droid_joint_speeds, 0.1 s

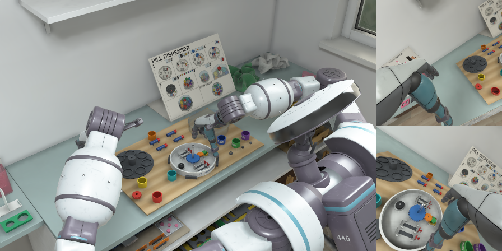R joints 122 49 -87 128 51 -88 85, 677 -110 68, 0 1 -100, 100 -9 0, 85, tips 22 -14 152, 22 130 153, 9 54 93. L joints 125 81 -58 125 82 -88 43, 613 383 288, 0 0 -100, -100 0 0, 119, tips 22 14 152, 30 -130 154, 6 -130 154. Torso joints 274. Base. Camera -297 808 1147, 61 -52 -59, -65 -76 0

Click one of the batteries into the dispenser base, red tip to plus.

[0.03, 0.04, 0.05, -0.09, 0.10, 0.25, -0.41, 0.40, 0.000, 0.030, 0.000, 0.000, -0.040, 0.000, 0.000, 0.000, 0.000, 0.00, 0.00, 0.00, 0.00, 0.00, 0.00, 0.00, 0.00, 0.000, 0.000, 0.000, 0.000, 0.000, 0.000, 0.000, 0.000, 0.000, 0.000, 0.000, 0.000, 0.00]
